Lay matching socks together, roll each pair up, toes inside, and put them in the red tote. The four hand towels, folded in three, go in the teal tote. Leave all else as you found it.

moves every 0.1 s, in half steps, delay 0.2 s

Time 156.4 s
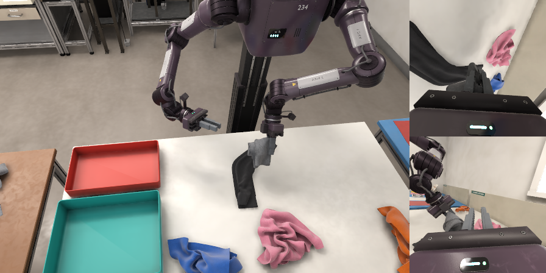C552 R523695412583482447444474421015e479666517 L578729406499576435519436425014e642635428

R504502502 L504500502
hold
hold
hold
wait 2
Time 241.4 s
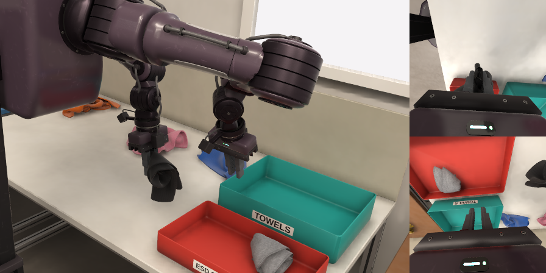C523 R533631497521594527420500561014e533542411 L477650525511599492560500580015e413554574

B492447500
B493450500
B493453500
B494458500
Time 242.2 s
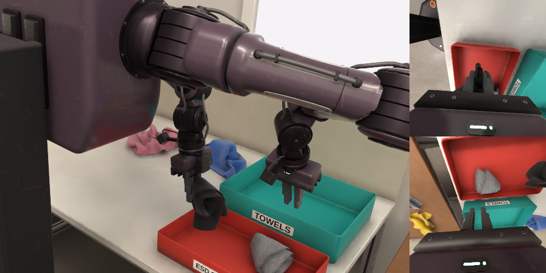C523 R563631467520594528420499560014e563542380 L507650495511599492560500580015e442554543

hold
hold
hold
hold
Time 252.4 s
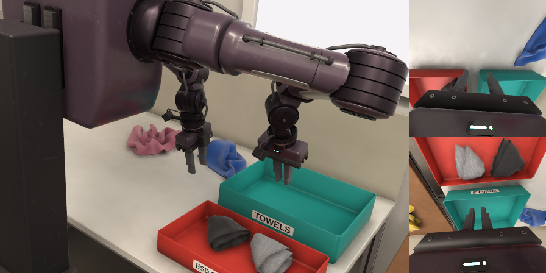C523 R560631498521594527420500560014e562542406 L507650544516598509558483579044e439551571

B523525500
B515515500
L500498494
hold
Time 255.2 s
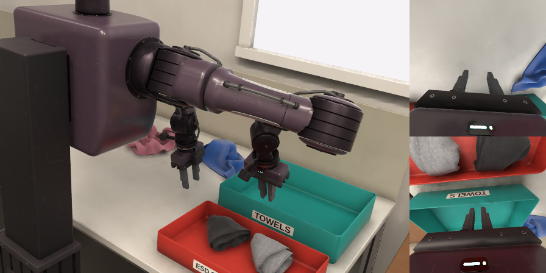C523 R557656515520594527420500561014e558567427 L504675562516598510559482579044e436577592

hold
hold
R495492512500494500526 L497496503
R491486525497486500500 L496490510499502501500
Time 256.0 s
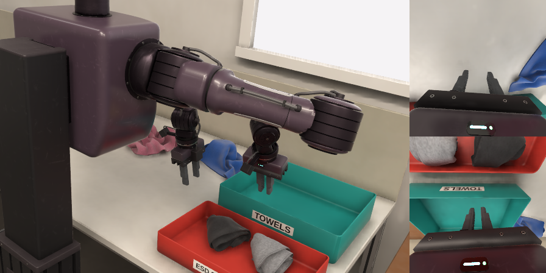C523 R555653522516595527413501550021e560568432 L504673565515598509560483579044e435575593

R486482549494470500500 L496482529499504504500
R486484549494470500500 L494482530499502504500
R487486547493468502500 L496482534500502503500
R487488547493468502500 L496484534500504503500
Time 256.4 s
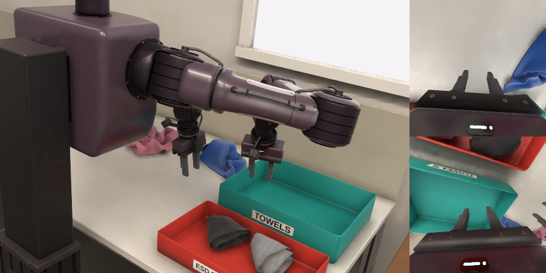C523 R552649533509596526404502528040e564570443 L503669572512599508563486577044e433572595

R487490547494470500500 L497484533499504504500
R488492546494470500500e503496562 L499484534499502504500
R487494545494470500500e501492565 L498486536499502504500
R488496543494470500500e499486564 L496490537499504504500
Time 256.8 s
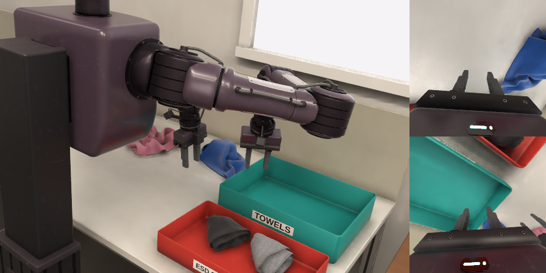C523 R550647545501598522400501501040e565570459 L503665581509599507565489575044e431568596

R488498543494468500500e496484564 L496492537500504503500
R488498543494468500500e493484564 L498490538501504501500
R489500542496470499500e491482564 L499490540503506500500
R491504540497470497500e489480560 L499494540501508499500
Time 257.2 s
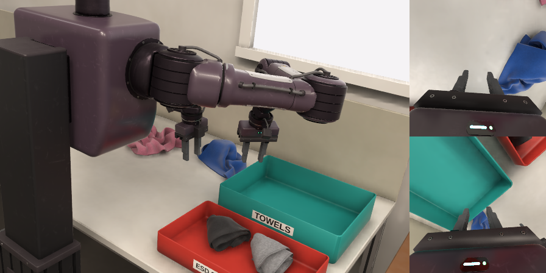C523 R548647554497598518402500480040e565568469 L503663588507600506567491574044e431567596

R491506540497468497500e485488562 L501494541503508497500
R491510540497468497500e482488559 L501494544504508496500
R491516540497470497500e479482565 L502492545504508496500
R492518539497470497500 L501494547503508497500
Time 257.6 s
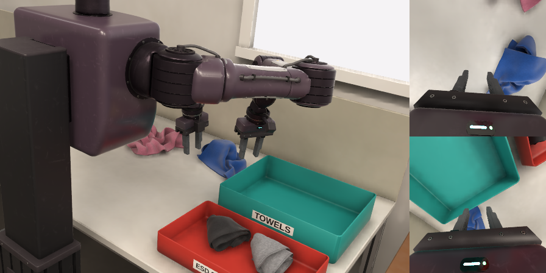C523 R546648563494599513410500457040e563564481 L504662597508599508571489569044e430565597

R492518539497468497500 L503494548503506497500
R493524537497468497500 L504496547503506497500
R495526536497470497500 L504496547503508497500
R495526533497470497500 L504496547503508497500
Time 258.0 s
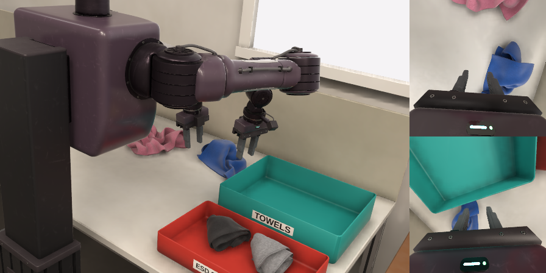C523 R545653572493599509423500436040e558562494 L504661608511599509574486565044e428564598

R493522526499476499500 L503496538503506497500
R495516517499482499500 L503496527503504497500
R498508509 L499496513
hold
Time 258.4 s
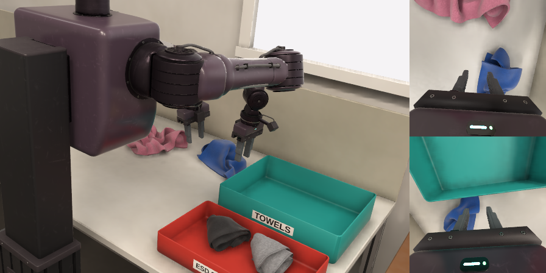C523 R544658579493600505437500422040e551564504 L506661618514599510577483561044e428563598

hold
hold
hold
hold
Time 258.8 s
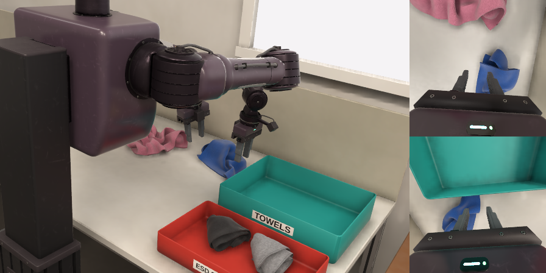C523 R544659580493600505439500421040e549564507 L506660619514598510578483561044e428563598

R498498496 L498500496
R498500493
hold
R498498496
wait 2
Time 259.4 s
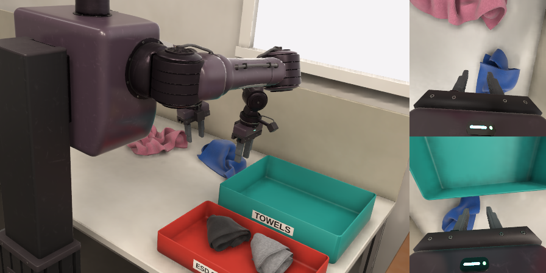C523 R544659580493600505439500421040e550564506 L506660619514598510578483561044e428563598

R499514501500500497496
R500530506498500496500
R502546507497498494500
R502552510495498493500
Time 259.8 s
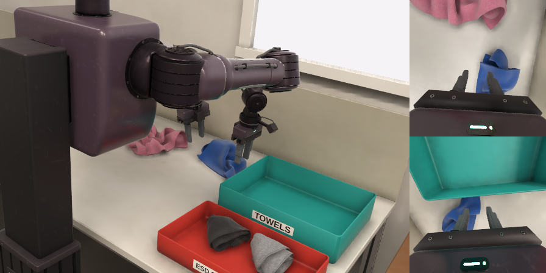C523 R544661580494600505439500421040e549565507 L506660619514598511578482561044e428563598

R500552506494500492500
R500546503497500492500
R500540497
R500534494
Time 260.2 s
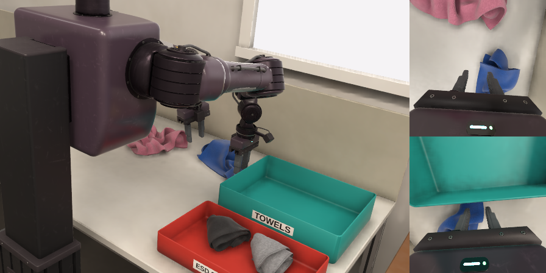C523 R545673583499600501440500420036e542571513 L506661619514598510578483561044e428563598

R501524496
R499514499500500500500 L500498497
R497506497
hold
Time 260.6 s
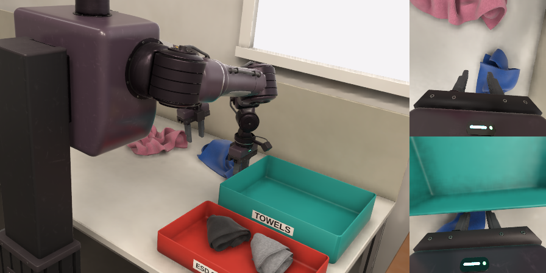C523 R545680583500600501440501420036e538576515 L506660619514598511578482561044e428563598

hold
hold
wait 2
R500496494
hold
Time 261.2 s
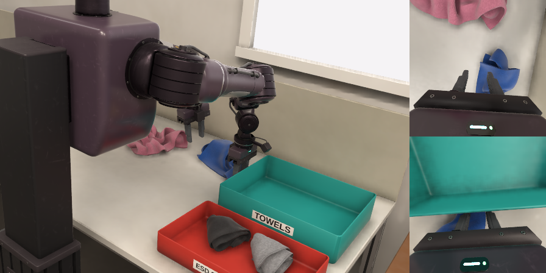C523 R545680583500600500440500420036e538577516 L506660619514598510578483561044e428563598

hold
hold
R497508494
R497516492500502500500
R497512492
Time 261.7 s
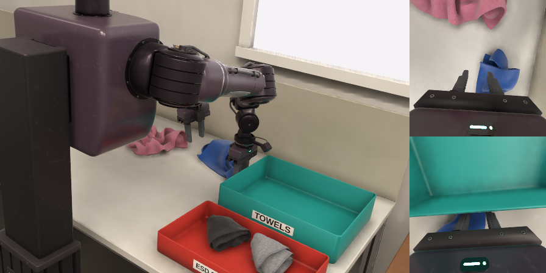C523 R545680583500600500440500420036e538576516 L506660619514598510578483561044e428563598

R498502496500500500500
hold
hold
hold
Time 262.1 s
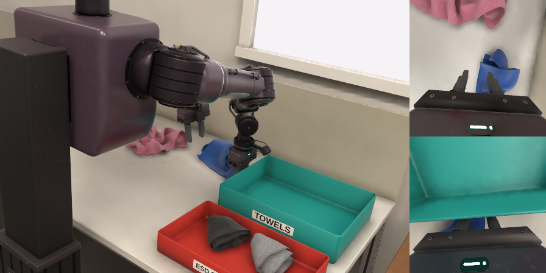C523 R545683582500600500439500421036e537578516 L506660619514598510578483561044e428563598

R497502497
R498504496
R498504496
hold
R498504496
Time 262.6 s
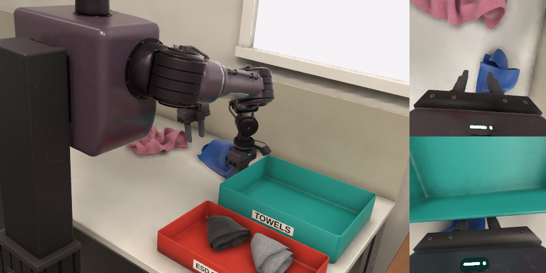C523 R545683582500600500439500420036e537578516 L506660619514598510578482561044e428563598

hold
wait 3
R497504494499500501497
hold
hold
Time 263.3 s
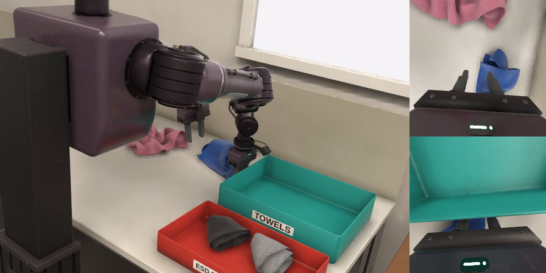C523 R545683582500600500439500420036e537578516 L506660619514598510578482561044e428563598

R498504496500500500508
R497504494500500500497
hold
hold
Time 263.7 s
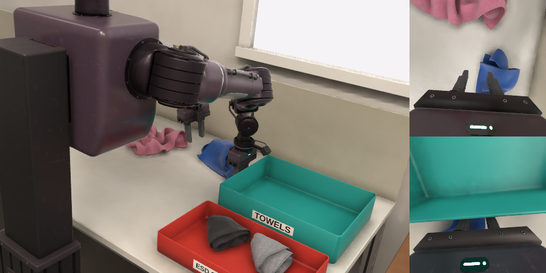C523 R545683582500600500439500420033e536578516 L506660619514598510578483561044e428563598

R497502494499500501508
R498502493499500501497
hold
R497504494
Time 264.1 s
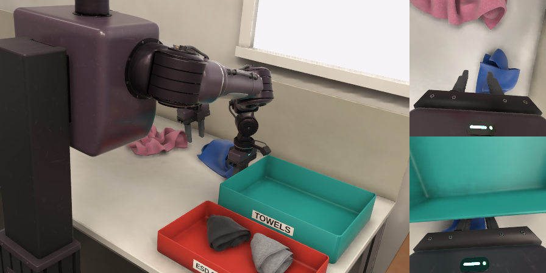C523 R545683582500600500439500420030e537578516 L506660619514598510578483561044e428563598

R497504494
hold
R498504493497500500497
hold
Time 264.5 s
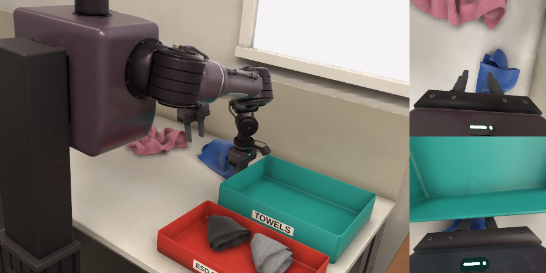C523 R545683582500600501439500420027e536578516 L506660619514598511578482561044e428563598

R497504492500500500497
hold
R497504492499500501497
hold
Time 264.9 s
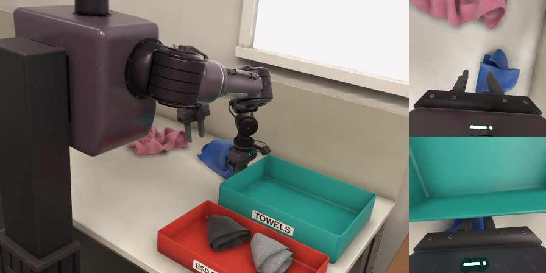C523 R545683583501600501439501420022e536578516 L506660619514598510578482561044e428563598

R497504492499500501497
hold
R498502493500500500497
hold
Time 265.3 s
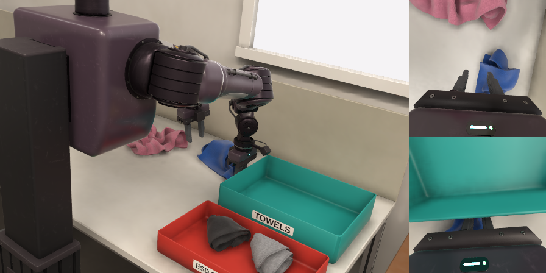C523 R545683583500600500440500420016e536578516 L506660619514598510578482561044e428563598

R497504492497502500497
hold
R497504492499500501497
hold
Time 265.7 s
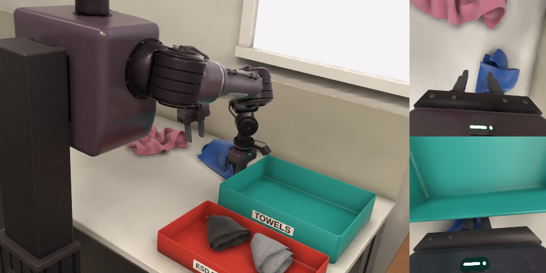C523 R545683582500600500439500421011e536578516 L506660619514598510578482561044e428563598

R498504493
hold
hold
hold
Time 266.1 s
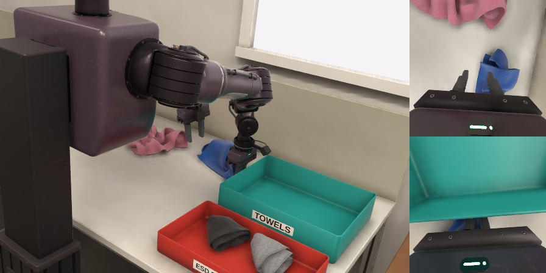C523 R545683582500600500439500421007e536579517 L506660619514598510578482561044e428563598

hold
R495490493 L484490499496500499516
R495474493 L466480499490498496500
R493452496500500500495 L449468500484496494500e444484520
R489436498 L438462498480494493500e432484519
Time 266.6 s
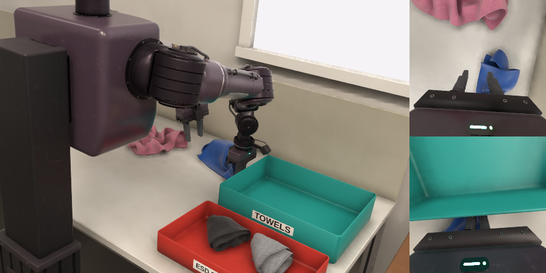C523 R544682582500600500439500421007e537578516 L504659619515599508577483561044e427563598

R489432498 L435464495477494493500e430490515
R490434496 L441470490477494493500e437498510
R489434498503500497500 L451478486478496491500e442502504
R489434498508500494500 L458488481480496490500e446504503
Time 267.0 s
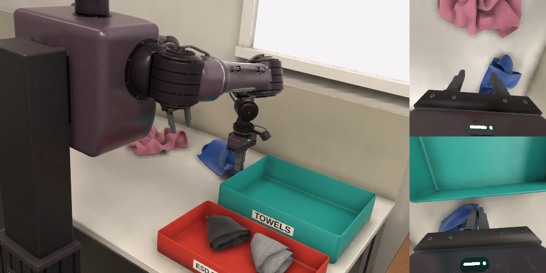C523 R542669582500600500439500421004e542571514 L491652618520598494574489567060e410560602

R483436498511500491500 L463492475482496490500
R481434497512500489500 L465492474482498490500
R476434497515500489500 L464494471482498490500
R474436496516500488500 L466494472482498490500
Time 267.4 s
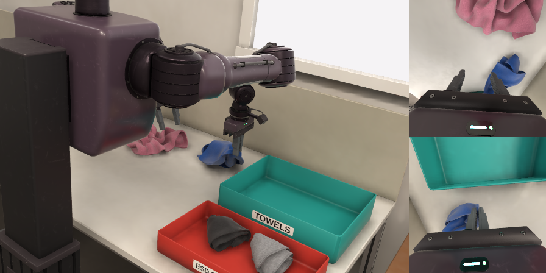C523 R539654583505600506440508421004e547563509 L482649614529594481571493570060e396560602

R473436494516500488500 L469494472484498488500
R473434494516500488500e506462487 L469496472484498488500
R473434492516498488500e501448490 L472496472484498488500
R475436489516500488500e498446490 L474494472484498488500
